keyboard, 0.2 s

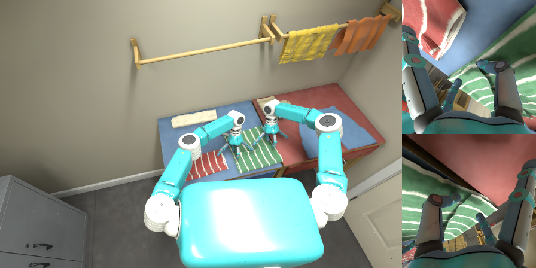R 339 1036 624, 9 90 -42, 20 -43 -88, 44, tips 0 -29 123, 97 0 108, 0 29 123, -96 0 108. L 139 1039 561, 2 90 -44, -21 44 87, 43, tips 0 28 123, 96 0 108, 0 -28 123, -96 0 109. Base. Camera 1868, -4 83 56, 100 5 0

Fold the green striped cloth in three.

R> a1 w4 x1 L> a1 w4 x1
